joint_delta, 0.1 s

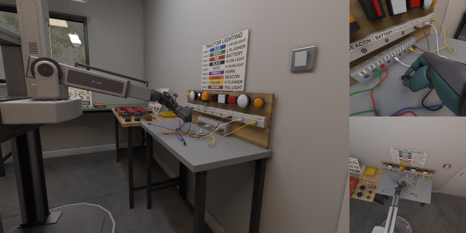R joints -16 77 116 -31 -33 102, 784 175 855, 47 48 -74, 64 -77 -8, 0, tips 11 38 123, 17 60 122, 7 33 74, -8 29 68, -17 31 60. Torso joints 634. Base. Camera 440 -928 1074, 21 96 -17, 98 -21 2

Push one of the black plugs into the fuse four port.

R479502537418429644501t504508497i500496499m500501507r500501503l500500506 B500500500
